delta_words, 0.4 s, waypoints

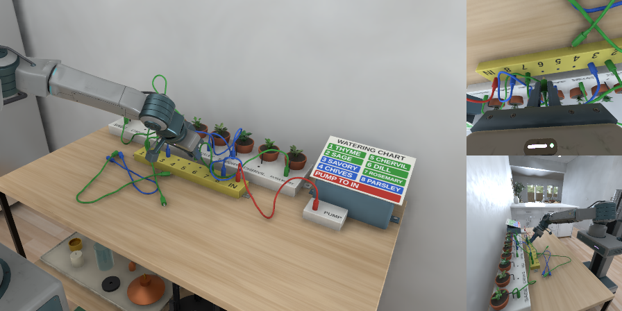R -91 539 919, 33 79 51, -82 -3 57, 13. Base. Camera 625, 2 51 86, 100 -4 0

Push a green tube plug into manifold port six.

R right 8 down 17 away 12 tipaway 2 tipright 1 close 12 B500500500
